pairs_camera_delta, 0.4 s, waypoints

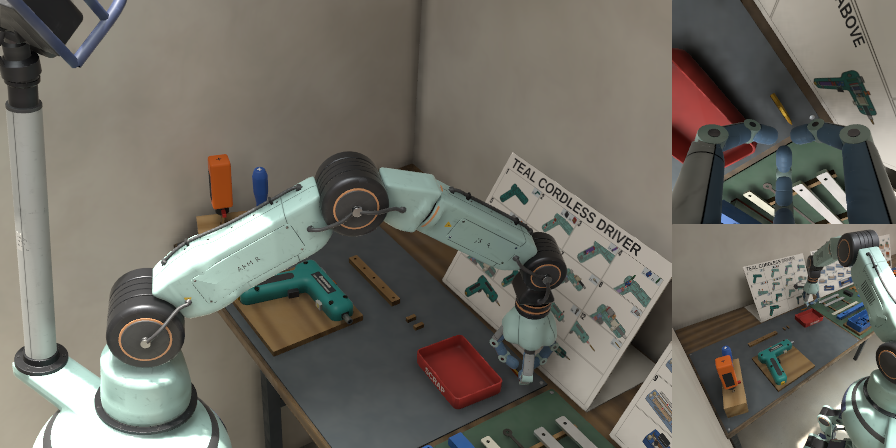R 332 262 1709, 0 80 60, 82 35 -46, 16, tips 0 -16 132, 14 8 133, -14 8 132. Base. Camera 1263, 0 -80 -59

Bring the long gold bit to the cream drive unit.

position x=+2 y=+25 z=+28 rotation rx=+0.0 ry=-0.4 rz=-0.3 grip=+1 thumb thumb_x=+0 thumb_y=+0 thumb_z=+0 index index_x=+0 index_y=+0 index_z=+0 middle middle_x=+0 middle_y=+0 middle_z=+0 | base forward=+0 left=+0 turn_left=+0.0
